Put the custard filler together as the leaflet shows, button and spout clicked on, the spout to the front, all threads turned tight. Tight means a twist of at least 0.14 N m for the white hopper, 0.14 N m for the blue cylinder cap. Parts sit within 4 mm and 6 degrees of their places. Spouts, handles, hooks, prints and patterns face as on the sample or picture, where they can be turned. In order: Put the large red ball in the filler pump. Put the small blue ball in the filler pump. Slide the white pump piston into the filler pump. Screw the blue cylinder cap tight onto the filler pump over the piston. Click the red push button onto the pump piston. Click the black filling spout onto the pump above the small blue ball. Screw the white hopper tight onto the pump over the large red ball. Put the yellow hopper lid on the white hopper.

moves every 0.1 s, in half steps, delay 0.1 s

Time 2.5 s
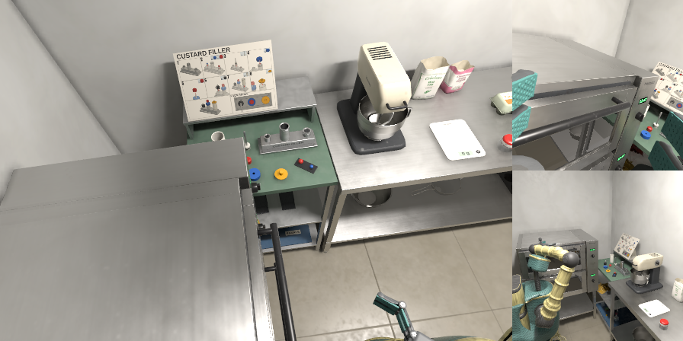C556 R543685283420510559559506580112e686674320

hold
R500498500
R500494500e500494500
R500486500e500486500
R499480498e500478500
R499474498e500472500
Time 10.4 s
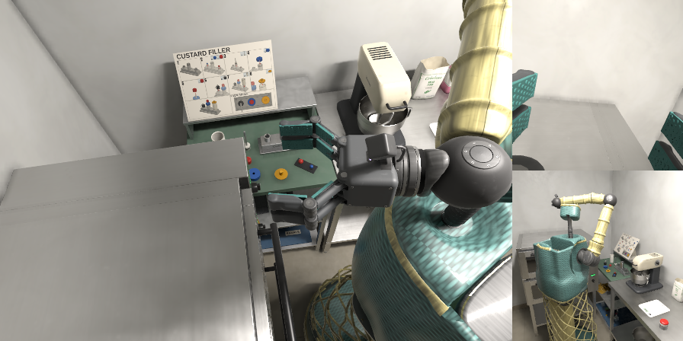C556 R502590317402510514515506599112e611580417

hold
hold
hold
R498502504
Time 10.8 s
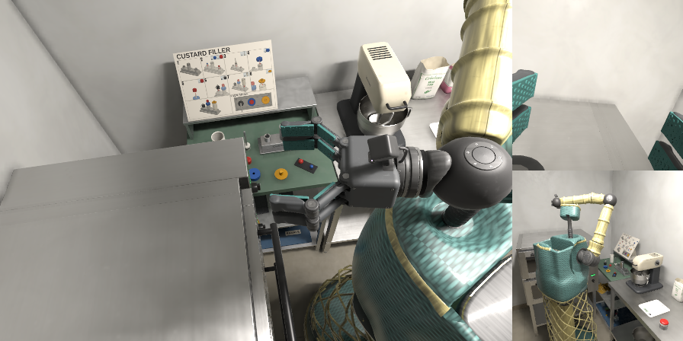C556 R502590317402510514515506599112e612580417

R491510512501502497500
R483520529501504494500e504502507
R473532545502506492500e509502511
R467542560503508489500e511506517
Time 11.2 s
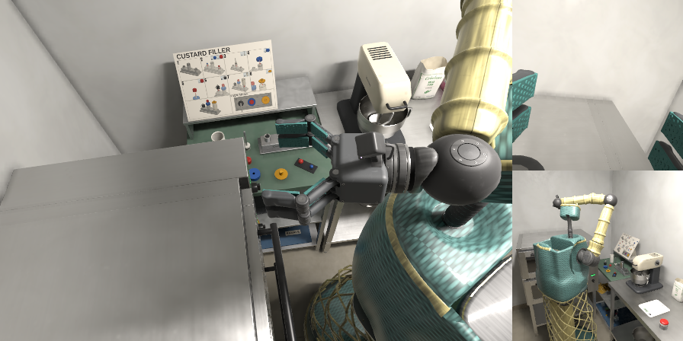C556 R500593321402512516517505598112e612580418

R463554577502510485500e511508521
R459566593502512480500e512510528
R459578608501512478500e514512531
R460590621501514476500e517514532
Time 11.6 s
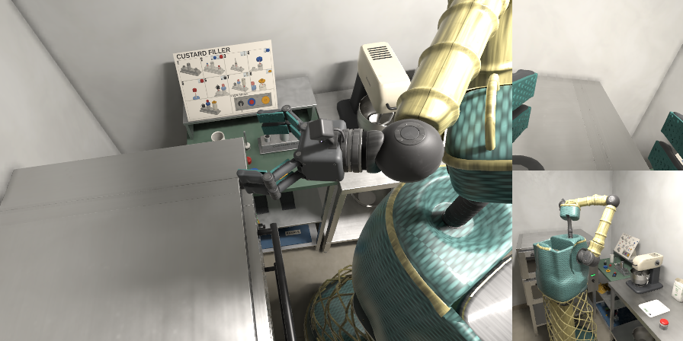C556 R491606339406524524525501597112e614582423

R465598634500516474500e519516535
R475608642498516473500e520516537
R485618650495516470500e524518539
R494626654493518469500e522520540
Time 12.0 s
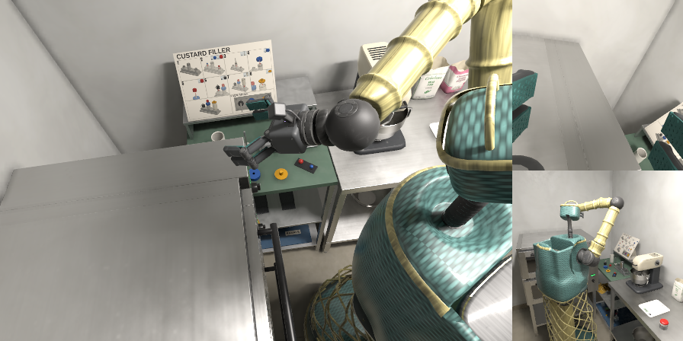C556 R484629369415541534535496594112e618585431

R507634656490518469500e525524541
R522640653489518467500e528524541
R537640647487518468500e528524541
R549644641484518470500e530524540
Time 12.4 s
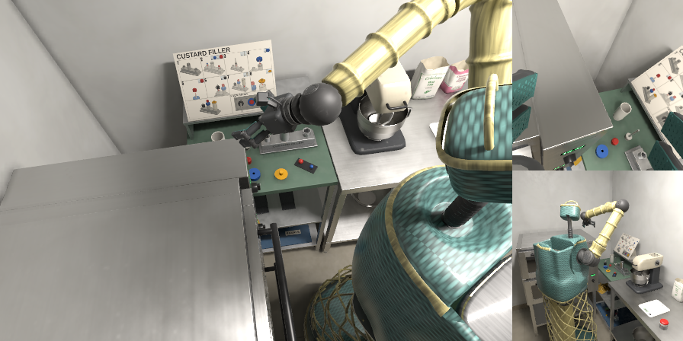C556 R486659403432562539545493589112e623591440

R559642630482516471500e530524538
R568638618480516472500e529526536
R575630602481516474500e527526533
R578624588481516477500e525526529
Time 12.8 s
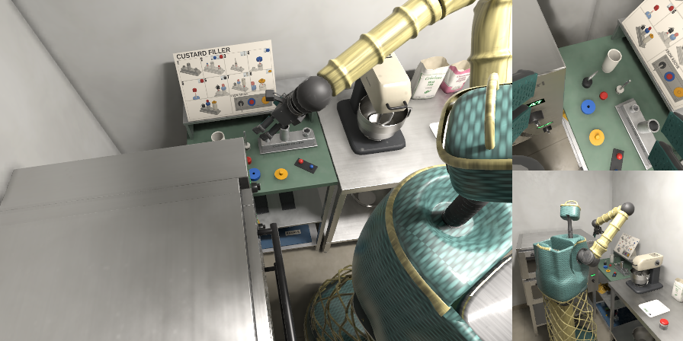C556 R500689430451579536554495584112e630596449

R578614574482514478500e524524527
R577602560483514480500e522522524
R573592549482512483500e520520521
R566580539484510486500e518518517
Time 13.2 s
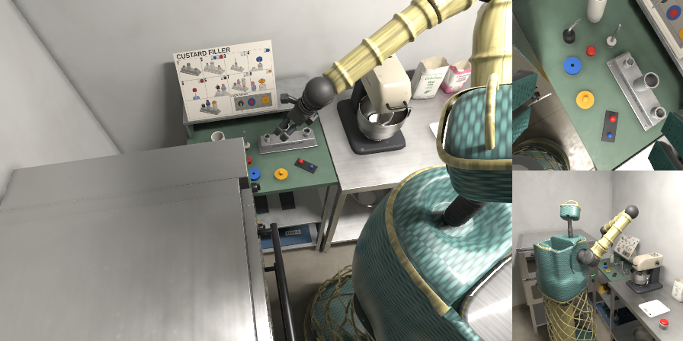C556 R517714446467590528562498579112e636602456

R558566530488510488500e516514514
R546552521490508492500e511512510
R534538514493506493500e507508507
R523522507496504493500e503506505
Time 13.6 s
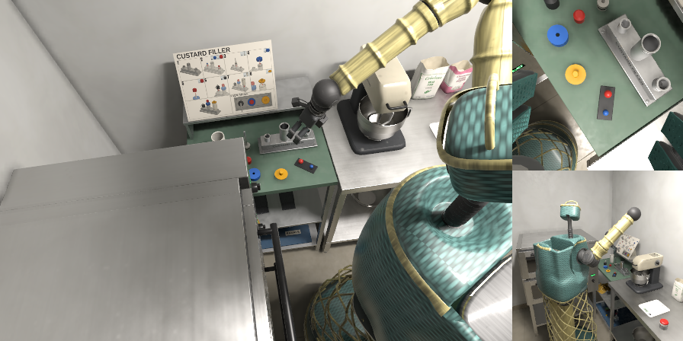C556 R528728452476595521566500575112e640606459

R511510503498502497500e501502502
hold
hold
hold
hold
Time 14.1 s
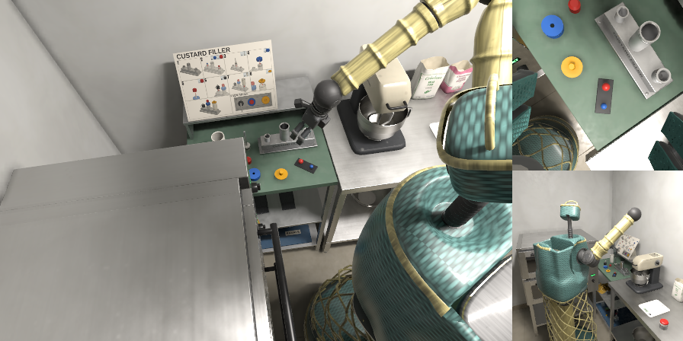C556 R531730453478595520567500574112e641607460

hold
R499516503500500500460
R499538510500500500460
R497564518500500500460
R496584524
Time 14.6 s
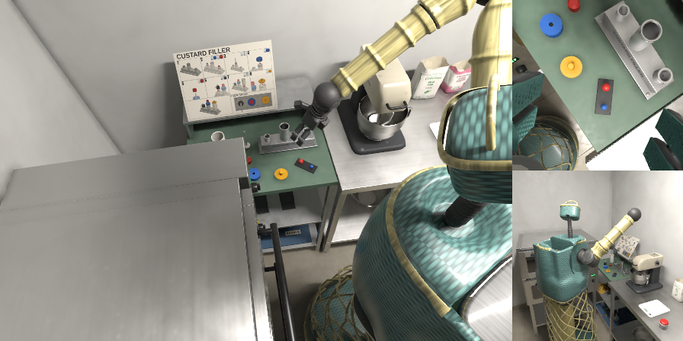C556 R530733454478595520567500574094e639608461

R497594525
R497598525
R497600525
R497600525
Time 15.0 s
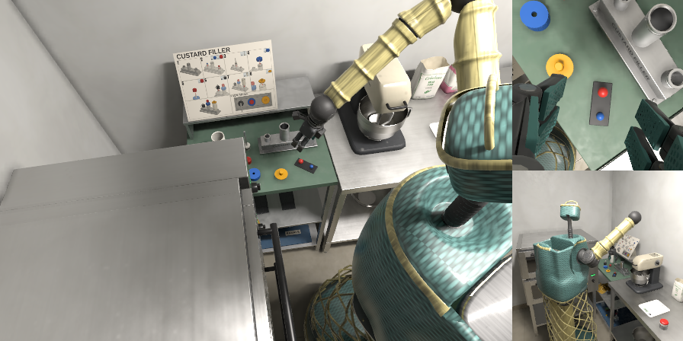C556 R530753459478595520567500574071e629617468

R497596525
R496588521
R500566512
R500542504
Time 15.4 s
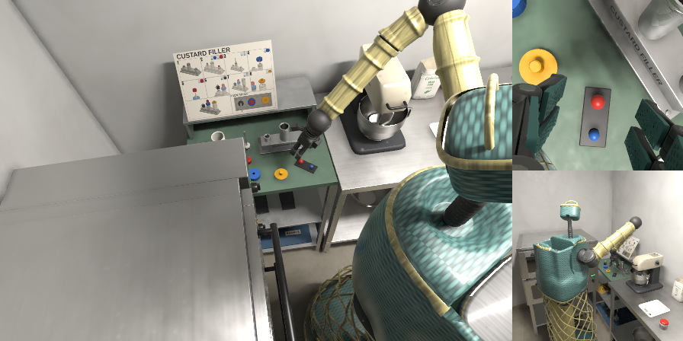C556 R529774465478595520568500574071e619630476

R500520500
hold
hold
hold
